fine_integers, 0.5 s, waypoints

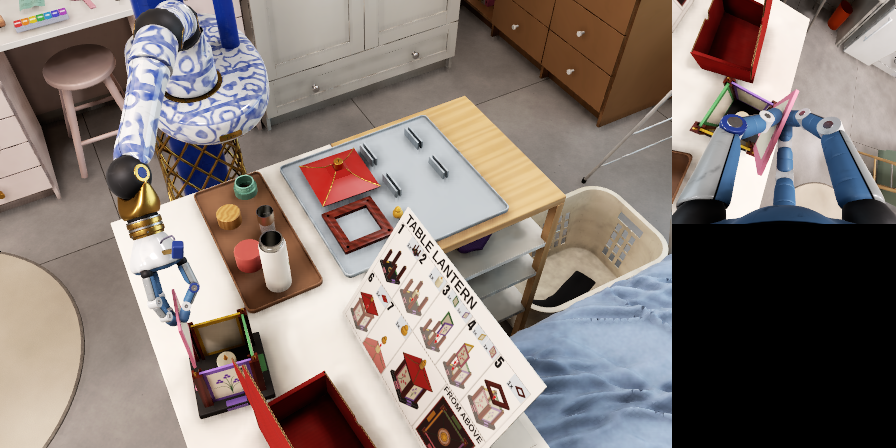R 803 -242 247, 71 -5 -71, -11 -99 -4, 1, tips 0 -11 146, 6 5 145, -5 5 144. Base. Camera 1499 -226 1195, -60 25 -75, 43 90 -4
80262,-24184,24743,28921,-1811,12017,76,0,-1077,14571,551,469,14462,-542,464,14426,0,0,0

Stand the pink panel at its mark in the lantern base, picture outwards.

80095,-24226,23756,28925,-1808,12003,170,0,495,13680,-1026,-545,13278,931,-549,13265,-2,0,-1
